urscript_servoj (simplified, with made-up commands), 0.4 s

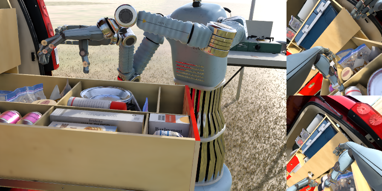R joints 29 22 0 144 -23 -76 110, 586 -249 338, 89 45 -10, 46 -88 11, 108, tips 16 23 126, 25 155 127, 7 155 127, -11 156 122, -28 156 103. L joints 97 39 -58 72 80 -45 -5, 740 -94 277, 21 -5 -98, -56 81 -16, 108, tips 16 -23 126, 25 -155 127, 6 -155 127, -11 -156 122, -28 -156 103. Torso joints 212. Camera 1265 643 491, -74 -59 -33, -64 77 5
right: servoj([0.5013, 0.3886, -0.0007, 2.5095, -0.4072, -1.3350, 1.9208])
right: rq_move(0)
right: set_thumb([0.016, 0.023, 0.126])
right: set_index([0.025, 0.155, 0.127])
right: set_middle([0.007, 0.155, 0.127])
right: set_ring([-0.011, 0.156, 0.122])
right: set_little([-0.028, 0.156, 0.103])
left: servoj([1.6903, 0.6804, -1.0055, 1.2534, 1.3917, -0.7774, -0.0847])
left: rq_move(0)
left: set_thumb([0.016, -0.023, 0.126])
left: set_index([0.025, -0.155, 0.127])
left: set_middle([0.006, -0.155, 0.127])
left: set_ring([-0.011, -0.156, 0.122])
left: set_little([-0.028, -0.156, 0.103])
set_torso([0.212])

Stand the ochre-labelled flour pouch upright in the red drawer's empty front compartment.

right: servoj([0.5008, 0.3896, 0.0003, 2.5104, -0.4047, -1.3347, 1.9204])
left: servoj([1.8140, 0.6097, -1.0731, 1.1621, 1.5381, -0.8805, -0.0277])
left: set_middle([0.007, -0.155, 0.127])
